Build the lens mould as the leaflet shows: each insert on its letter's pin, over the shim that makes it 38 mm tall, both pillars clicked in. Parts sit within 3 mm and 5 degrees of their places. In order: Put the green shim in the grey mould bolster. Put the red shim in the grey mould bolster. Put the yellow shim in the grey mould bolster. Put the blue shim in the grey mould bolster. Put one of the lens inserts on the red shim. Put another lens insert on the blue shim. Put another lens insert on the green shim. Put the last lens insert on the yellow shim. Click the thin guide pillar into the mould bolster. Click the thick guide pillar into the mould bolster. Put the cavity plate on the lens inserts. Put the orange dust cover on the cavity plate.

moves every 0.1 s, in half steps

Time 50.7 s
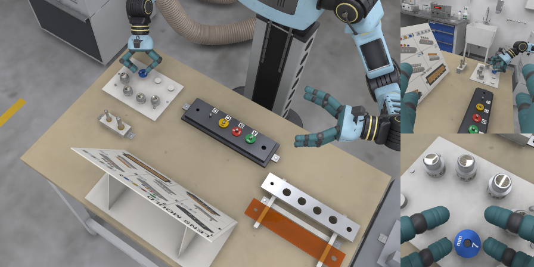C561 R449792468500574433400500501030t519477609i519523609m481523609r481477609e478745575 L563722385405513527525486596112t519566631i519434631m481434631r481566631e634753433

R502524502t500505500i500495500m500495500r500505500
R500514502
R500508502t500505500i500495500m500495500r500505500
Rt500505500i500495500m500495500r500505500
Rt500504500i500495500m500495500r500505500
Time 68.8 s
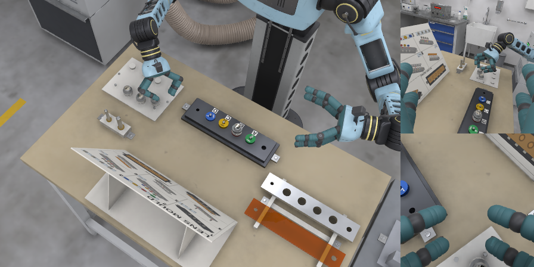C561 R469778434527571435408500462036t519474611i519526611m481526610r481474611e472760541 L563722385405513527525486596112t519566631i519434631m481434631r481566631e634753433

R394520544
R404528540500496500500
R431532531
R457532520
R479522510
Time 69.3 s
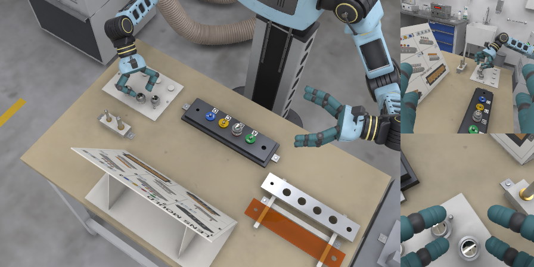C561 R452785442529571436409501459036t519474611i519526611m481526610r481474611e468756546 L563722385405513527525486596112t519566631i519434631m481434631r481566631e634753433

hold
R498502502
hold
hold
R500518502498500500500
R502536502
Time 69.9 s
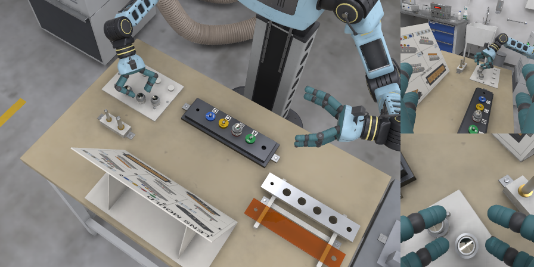C561 R451786442529571436409500460036t519474611i519526611m481526610r481474611e468757546 L563722385405513527525486596112t519566631i519434631m481434631r481566631e634753433

R502550502
R500550502
R500540502
R501528504t500504499i500496499m500495499r500504499
R501516504t500510499i500490499m500489499r500510499
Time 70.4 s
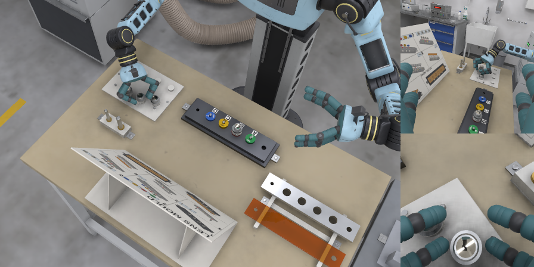C561 R451796442529570435409500459035t519475611i519525611m481525610r481474611e471758545 L563722385405513527525486596112t519566631i519434631m481434631r481566631e634753433

R500508502t500510499
Rt500506499i500494499m500499499r500498500
Rt500501499i500499499m500498498r500503498
Rt500501499i500498498m500495497r500506496
Rt500503497i500494496m500491495r500511494
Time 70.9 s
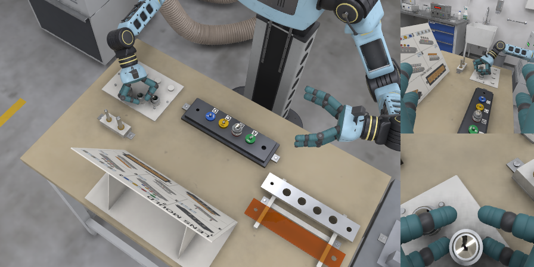C561 R451797442529571435409500460018t519483609i519517609m481521610r481477611e471758545 L563722385405513527525486596112t519566631i519434631m481434631r481566631e634753433

Rt500506496i500491494m500488493r500514492
Rm500488493
Rt500502498i500496497
R500498502i500499500
R500488502
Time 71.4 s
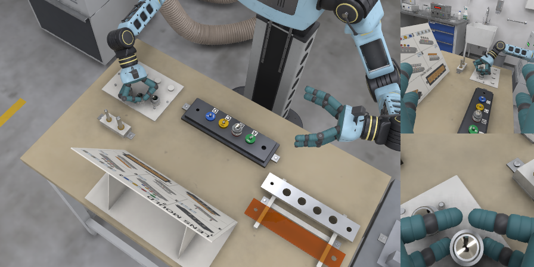C561 R451797442529571435409500460005t519488606i519509604m481520609r481479610e471758545 L563722385405513527525486596112t519566631i519434631m481434631r481566631e634753433

R502476502
R516460497t500501500
R533448492
R564444482
R591448475
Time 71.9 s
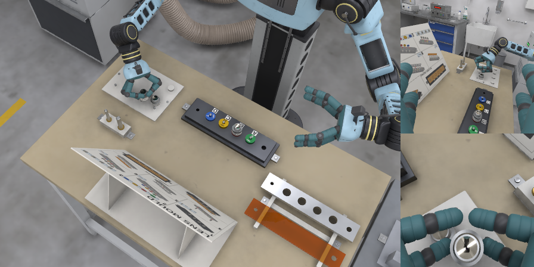C561 R455790440528571435408500460004t519489606i519509604m481520609r481479610e471758546 L563722385405513527525486596112t519566631i519434631m481434631r481566631e634753433

R610458467
R619466464
R621474463
R623478463
R624486465
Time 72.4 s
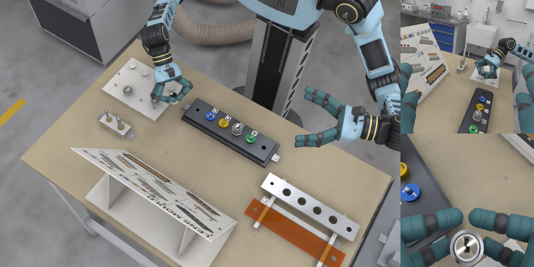C561 R483782431528571435408500460004t519489606i519509604m481520609r481479610e477763540 L563722385405513527525486596112t519566631i519434631m481434631r481566631e634753433

R622492465
R618500466
R606508468
R576522480
R543530490
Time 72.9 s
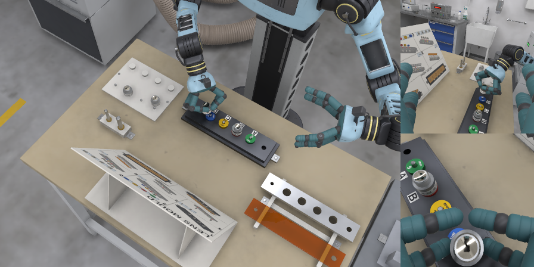C561 R508783423528571435408500460004t519489606i519509604m481520609r481479610e488767531 L564722384405513527525486596112t519566631i519434631m481434631r481566631e634753433

R516524499
hold
R499502504
hold
hold
hold
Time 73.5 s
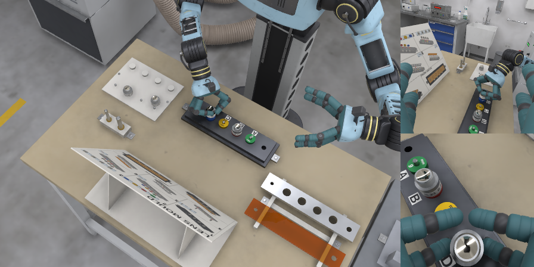C561 R510786422529571435409500460004t519489606i519509604m481520609r481479610e489767532 L563722384405513527525486596112t519566631i519434631m481434631r481566631e634753433

R499502504
R499506504500500502500
R499508504
R501508504
R501508504
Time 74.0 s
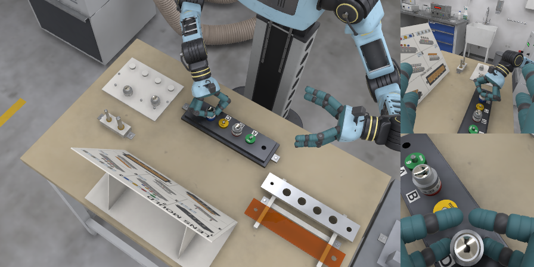C561 R510788422528571435409499460004t519489606i519509604m481520609r481479610e489767532 L563722384405513527525486596112t519566631i519434631m481434631r481566631e634753433

R500508502
R498508502r500512493
R498508502
R499506504t500496501i500504502m500492496r500508495
Rt500490504i500511505m500500499r500501499
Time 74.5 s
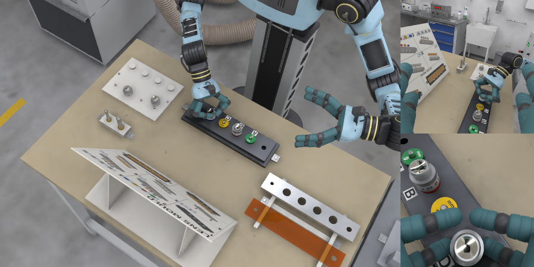C561 R510790422528571435409499460005t519488606i519510605m481520609r481479610e490767533 L563722385405513527525486596112t519566631i519434631m481434631r481566631e634753433

Rt500486505i500516506m500505501r500496501
R500498502m500506501r500495501
Ri500509502m500505501
hold
Rt500499500m500501500r500499500
hold
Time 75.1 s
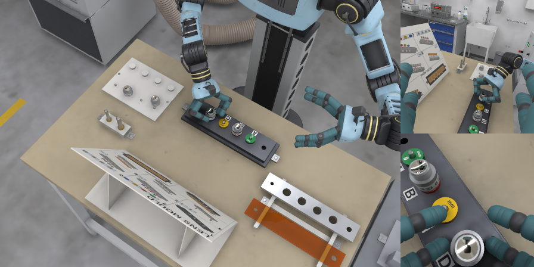C561 R510790422528571435409499460036t519474611i519526610m481526611r481474611e490767533 L563722384405513527525486596112t519566631i519434631m481434631r481566631e634753433

hold
R498480502
R495462505500502500500
R470448514500504500500
R441448523500510500500
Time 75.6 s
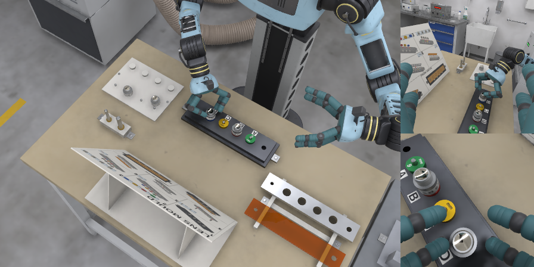C561 R507783423527571435408499461036t519474611i519526610m481526611r481474611e489767532 L564722384405513527525486596112t519566631i519434631m481434631r481566631e634753433

R412458533500514498500
R396470540500518498500
R386482544500520500500
R382488544500520500500
R382492544500520500500
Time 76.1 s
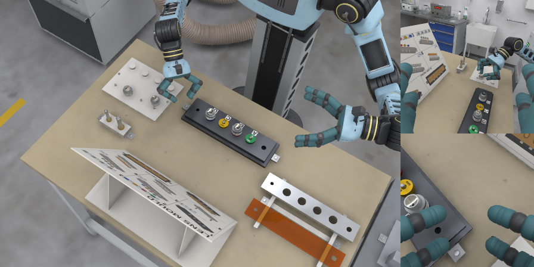C561 R482778432518571432403500475036t519474611i519526610m481526610r481474611e482764541 L563722385405513527525486596112t519566631i519434631m481434631r481566631e634753433

R382496544500520500500
R382500544500522502500
R382504542500522502500
R382508544500522500500
R384512544500520500500
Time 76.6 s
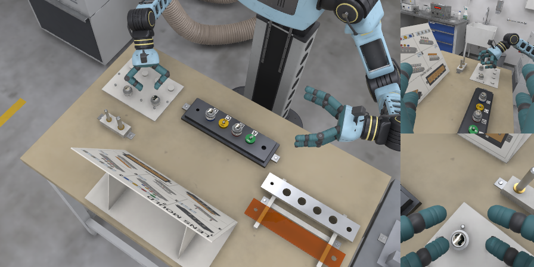C561 R456778442507571430400501490036t519474611i519526610m481526610r481474611e477760550 L563722385405513527525486596112t519566631i519434631m481434631r481566631e634753433

R390520543500520500500
R401528537500518502500
R428534528500514502500
R455536519
R479524510
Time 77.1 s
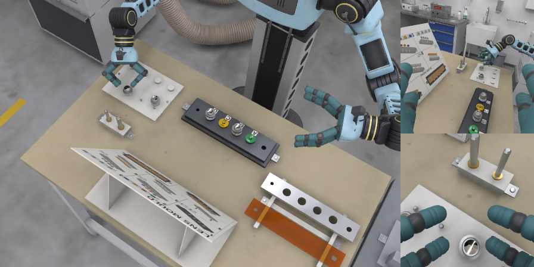C561 R438785449500571429400500500036t519474611i519526610m481526610r481474611e475758553 L563722385405513527525486596112t519566631i519434631m481434631r481566631e634753433

R493512505
hold
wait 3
R500498502
R500508502
R500526502
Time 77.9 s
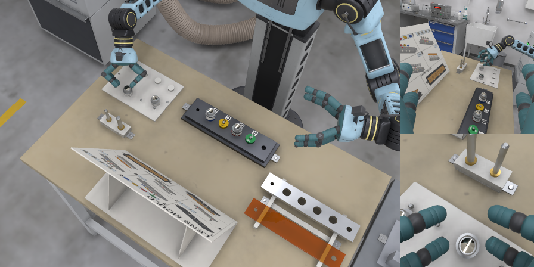C561 R437786449499571429400500501036t519474611i519526610m481526610r481474611e476758553 L563722385405513527525486596112t519566631i519434631m481434631r481566631e634753433

R500542502
R500550502
R500546502
R500534502
R500522502t500510499i500489499m500490499r500510499
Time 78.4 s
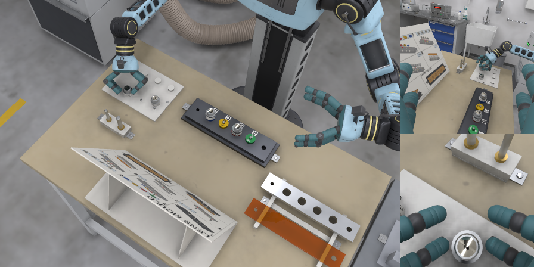C561 R437796449500571429400500501036t519474611i519526610m481526610r481474611e478760553 L563722385405513527525486596112t519566631i519434631m481434631r481566631e634753433

Rm500489499
R502504502
Rt500505499i500495500m500500499r500496500
Rt500501498i500499498m500495496r500505496
Rt500503497i500496496m500491494r500509494
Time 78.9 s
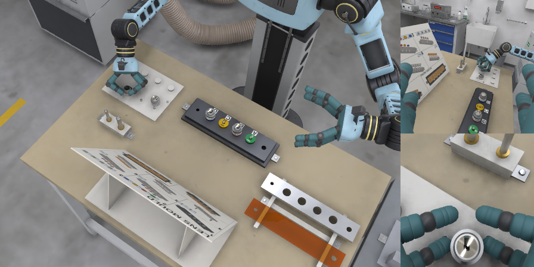C561 R437797449499571430400500501014t519485610i519515609m481522611r481477611e478760553 L563722385405513527525486596112t519566631i519434631m481434631r481566631e634753433

Rt500504496i500493494m500488492r500514492
R500500502m500488493
Rm500488493
Ri500499499
R500494502
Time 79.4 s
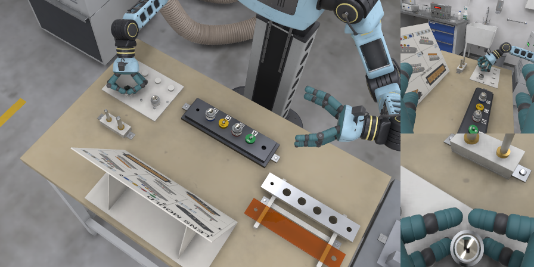C561 R437798449499571429400500501004t519489606i519509604m481521609r481479610e478760553 L563722385405513527525486596112t519566631i519434631m481434631r481566631e634753433

R500486502i500500501
R510474498
R527464491498498500500
R551458480498494500500
R577458467500488500500
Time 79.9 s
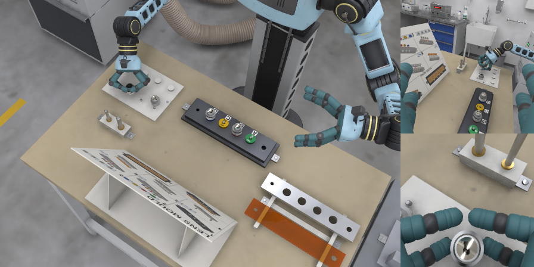C561 R441792447500571429400500500004t519489606i519509604m481521609r481479610e478760553 L563722385405513527525486596112t519566631i519434631m481434631r481566631e634753433

R596460460500486500500
R605466454500484500500
R609468453500482498500
R611470453500482498500
R611472453500482498500
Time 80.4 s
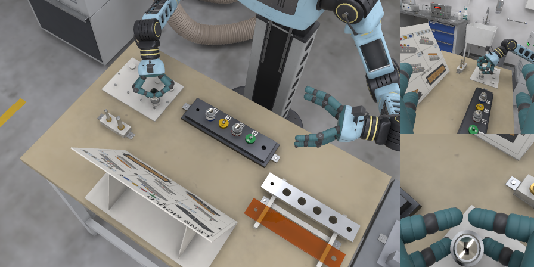C561 R465785436509571430401500487004t519489606i519509605m481520609r481479610e481763546 L563722385405513527525486596112t519566631i519434631m481434631r481566631e634753433

R612476455500482500500
R611476453500482500500
R612478455500482500500
R612480455500482498500
R612482455498482498500
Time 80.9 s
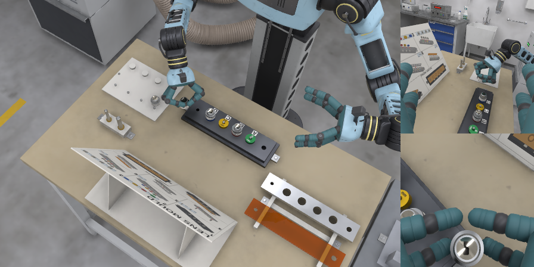C561 R490780425518571432403500474004t519489606i519509605m481520609r481479610e486766534 L563722385405513527525486596112t519566631i519434631m481434631r481566631e634753433

R611484453498482498500
R613484452500482500500
R614488454500482500500
R614492454500482498500
R612496455500484498500
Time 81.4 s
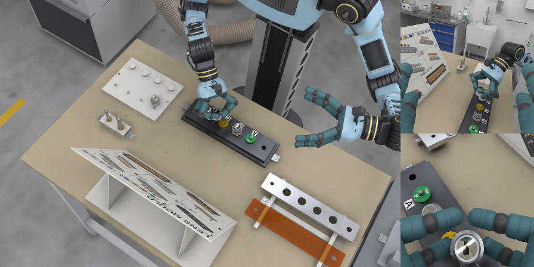C561 R516777413527571435408500461004t519489606i519509605m481520609r481479610e494767519 L563722384405513527525486596112t519566631i519434631m481434631r481566631e634753433

R612502455500484498500
R606514456498484500500
R597528462498486500500
R574538472
R542542486500496498500
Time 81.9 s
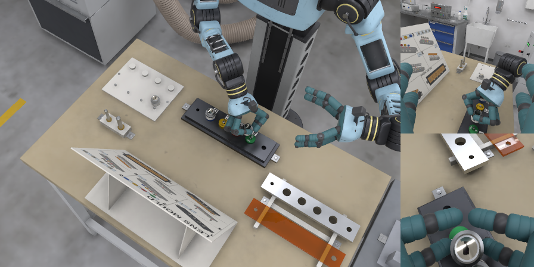C561 R540782403534571438413499451004t519489606i519509605m481520609r481479610e503765508 L564722384405513527525486596112t519566631i519434631m481434631r481566631e634753433

R516536497500498498500
hold
R499508504
hold
hold
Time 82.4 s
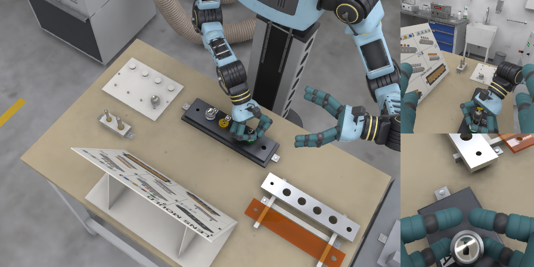C561 R542786402535571438413500451004t519489606i519509605m481520609r481479610e504765508 L563722385405513527525486596112t519566631i519434631m481434631r481566631e634753433

hold
R498500502
R498504502502500502500
R498508502
R500510502502500502500
R500510502
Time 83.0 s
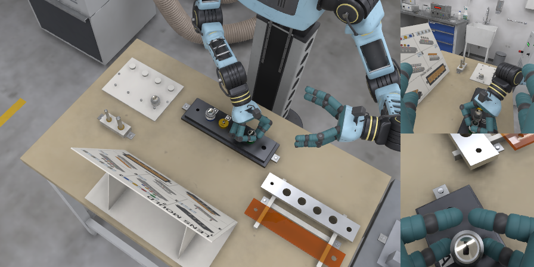C561 R542788402535572439413500451004t519489606i519509605m481520609r481479610e504765508 L563722384405513527525486596112t519566631i519434631m481434631r481566631e634753433

R499510504
R499508504t500499500i500502500m500490494r500511494
Rt500494502i500508503m500496497r500505497
Rt500488504i500515505m500503500r500498500
Rt500487504i500515505m500505501r500495500
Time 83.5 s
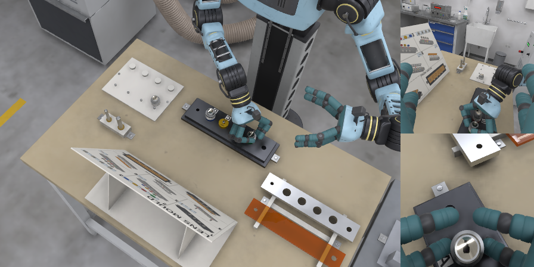C561 R542790402534572440413500451016t519483608i519515607m481522609r481478610e504765508 L563722384405513527525486596112t519566631i519434631m481434631r481566631e634753433

Rm500505501r500495501
Ri500506502m500504501
Rr500499501
Rm500501500
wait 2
R500480502
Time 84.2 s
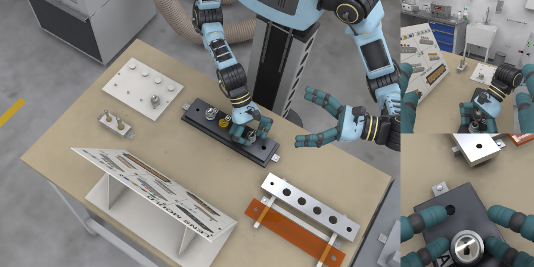C561 R542790402534572440413500451036t519474610i519526611m481526610r481474611e504765508 L563722384405513527525486596112t519566631i519434631m481434631r481566631e634753433

R495462505t500499501
R472450515
R446452528500502500500
R418464542e453508531
R401476549500504500500e445508543
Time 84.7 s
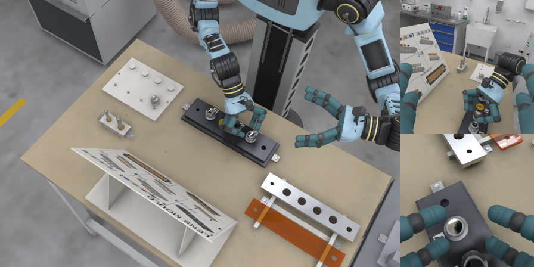C561 R534781406534572439413500451037t519473611i519526611m481526610r481474611e500766511 L564722384405513527525486596112t519566631i519434631m481434631r481566631e634753433

R392488553500504500500
R390492553500504500500
R390498553500504500500
R390498553500504500500
R390502555500506500500
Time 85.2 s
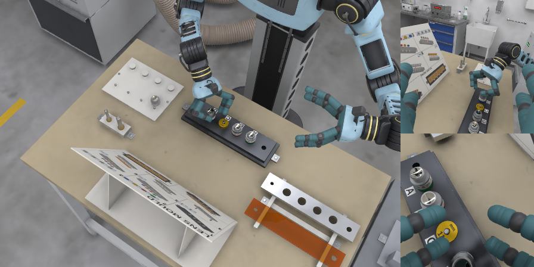C561 R512779416532571438411500454037t519473611i519526611m481526610r481474611e488767524 L563722385405513527525486596112t519566631i519434631m481434631r481566631e634753433

R390504555
R388506555498504500500
R388506553498504500500
R390508553500506500500
R390512553
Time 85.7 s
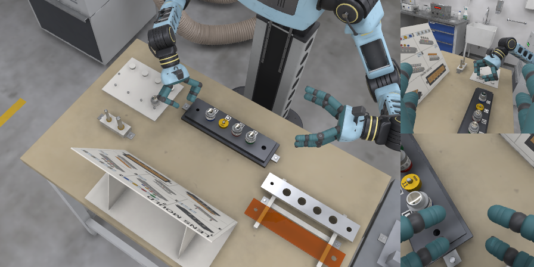C561 R484780430530571436409500457037t519473611i519526611m481526610r481474611e479764537 L563722385405513527525486596112t519566631i519434631m481434631r481566631e634753433

R396516552500504500500
R405520546498504500500
R427522536
R452524525500502500500
R474516515
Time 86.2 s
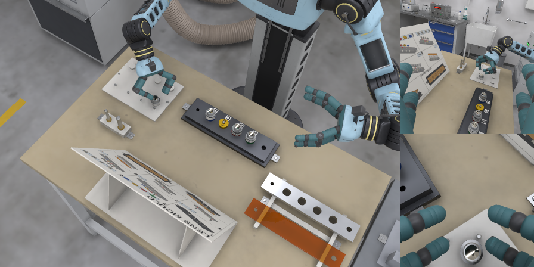C561 R465785439529570435409500459037t519473611i519526611m481526610r481474611e474760546 L563722385405513527525486596112t519566631i519434631m481434631r481566631e634753433

hold
hold
hold
hold
hold
R502518500
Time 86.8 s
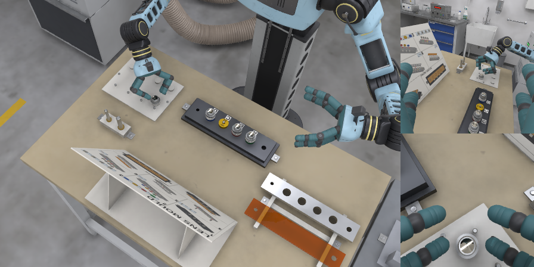C561 R464786440528571435408500460037t519473611i519526611m481526610r481474611e474760546 L563722385405513527525486596112t519566631i519434631m481434631r481566631e634753433

R502536500
R500550502
R500550502
R501540504
R500528502t500504498i500496498m500495498r500504498
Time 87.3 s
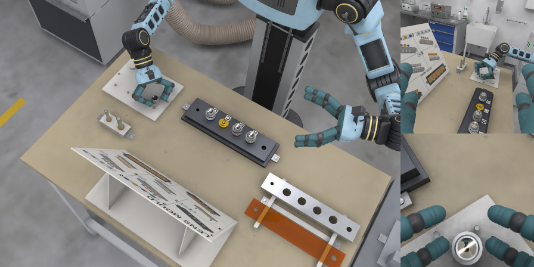C561 R464796440529571435408500460037t519473611i519526611m481526610r481474611e476761546 L563722385405513527525486596112t519566631i519434631m481434631r481566631e634753433

R500516502t500510498i500490498m500489498r500510498
Rt500510499i500490499m500489499
R500502502t500506500i500495500m500500499r500501500
Rt500505500i500495500m500501499r500500499
Rt500501498i500498498m500496497r500505497
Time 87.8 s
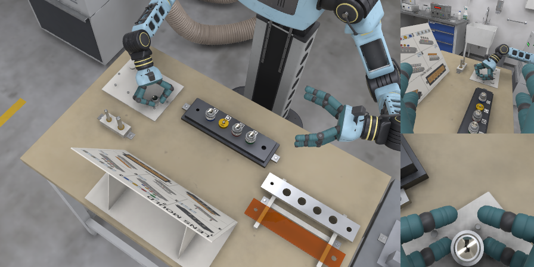C561 R464798440529571435408500460015t519485609i519516609m481522609r481478610e477761546 L563722385405513527525486596112t519566631i519434631m481434631r481566631e634753433

Rt500502497i500495496m500491496r500509495
Rt500503496i500493494m500487493r500512493
Rt500504497r500512493
Ri500496498
Ri500499500
hold
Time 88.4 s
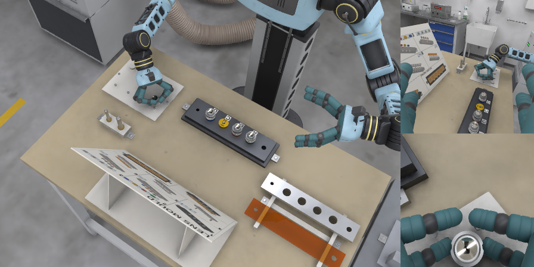C561 R464798440528571435408500460005t519488606i519509604m481520609r481479609e477761546 L563722385405513527525486596112t519566631i519434631m481434631r481566631e634753433

R500492502
R500482502
R510468498500498500500
R523458494500496500500
R548450483500492500500
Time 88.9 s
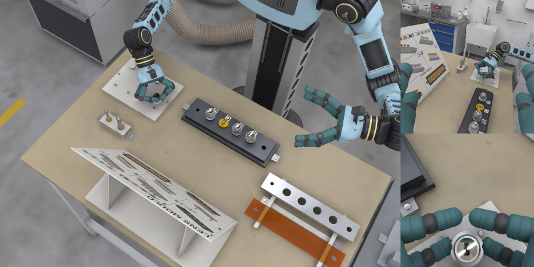C561 R466792439529571436409500459005t519488606i519509604m481520609r481479609e476761546 L563722385405513527525486596112t519566631i519434631m481434631r481566631e634753433

R573448474500488500500
R591450467500484500500
R601452463500484500500
R604458460500484500500
R606462460500484500500
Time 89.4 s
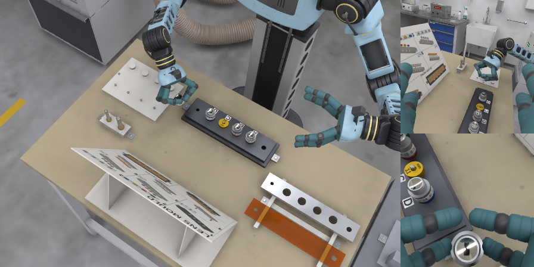C561 R488782430536571440414500449005t519488606i519509604m481520609r481479609e477763538 L563722385405513527525486596112t519566631i519434631m481434631r481566631e634753433

R606468460500482500500
R609474461500482498500
R609482461500482498500
R609492461498484498500
R599512463498484500500
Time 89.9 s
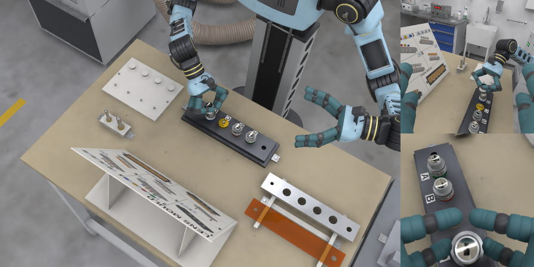C561 R513778420544571445422500438005t519488606i519509604m481520609r481479609e483765523 L563722384405513527525486596112t519566631i519434631m481434631r481566631e634753433

R584534470500486500500
R556544482
R527544493
R506530501
R499516504
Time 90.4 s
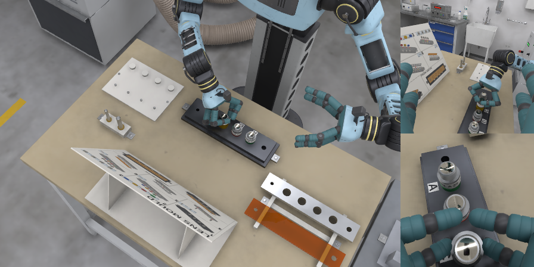C561 R522786416547571447425500434005t519488606i519509604m481520609r481479609e488766519 L563722385405513527525486596112t519566631i519434631m481434631r481566631e634753433

hold
hold
hold
hold
R501502504
R501504504
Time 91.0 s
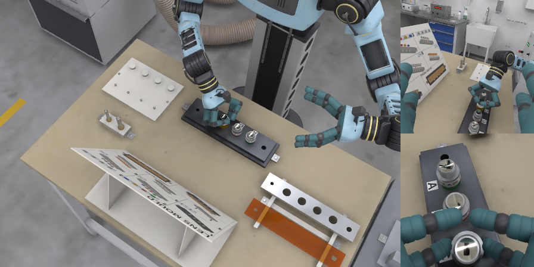C561 R522787416547571447425500434005t519488606i519509604m481520609r481479609e488766519 L563722384405513527525486596112t519566631i519434631m481434631r481566631e634753433

R501508504
R498508502500500502500
R498508502
R498508502t500499500
Rt500497501i500503501m500491495r500509495
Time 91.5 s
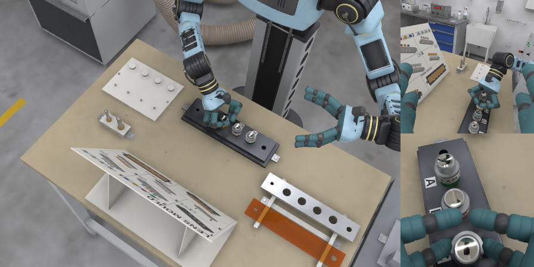C561 R522789416546572448425500434005t519488606i519509604m481520609r481479609e488766520 L563722384405513527525486596112t519566631i519434631m481434631r481566631e634753433

Rt500492503i500510504m500498499r500502499
Rt500488504i500515506m500504501r500496501
Rt500489503i500514505m500506501r500495501
Rt500493502r500495501
hold
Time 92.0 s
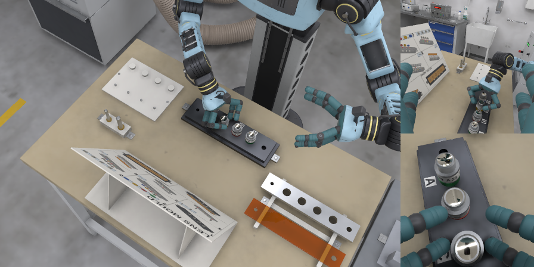C561 R522789416546572448425500434034t519475610i519525610m481526610r481474610e488766520 L563722385405513527525486596112t519566631i519434631m481434631r481566631e634753433

R500500502r500499501
hold
hold
R500478502
R494458503t500503499i500496499m500496499r500504498
R464444505498504498500r500509498
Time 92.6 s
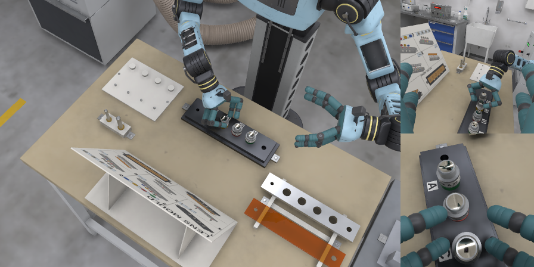C561 R521785416546572447425500434033t519476610i519524610m481525610r481475610e488766519 L564722384405513527525486596112t519566631i519434631m481434631r481566631e634753433

R428448505497508496500t500503499
R397458505495512497500t500506499i500494499m500494499
R381468506493514497500t500502499i500499499m500499499r500501499
R373476505493516497500t500503499i500496498m500496498r500503498
R371480506493516495500t500502500i500498500m500497500r500501500
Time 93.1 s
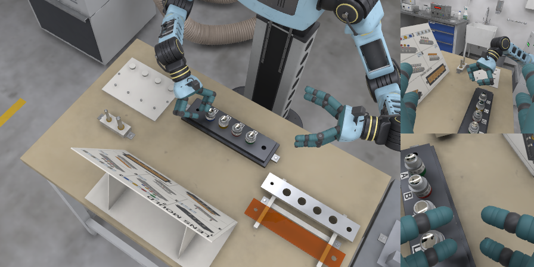C561 R497777417542568440419499442023t519480609i519519608m481520608r481483608e480764522 L563722385405513527525486596112t519566631i519434631m481434631r481566631e634753433

R371484506493518495500t500502499i500496498m500496498r500504498
R371486506493518497500t500504498i500493497m500493497r500507497
R371490506493518497500t500501500i500499500m500499500r500501500
R371490506493518497500t500500501i500501502m500501502r500497502
R369492508491518498500
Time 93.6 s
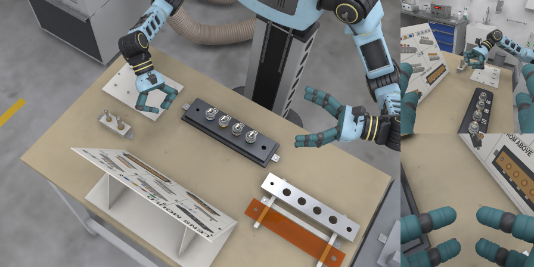C561 R467774418536563432412500453017t519483608i519516608m481516608r481485608e472760525 L563722385405513527525486596112t519566631i519434631m481434631r481566631e634753433

R369494508491518498500
R371498508493518497500
R371498506493518497500
R375504507493518497500
R383508505493518497500
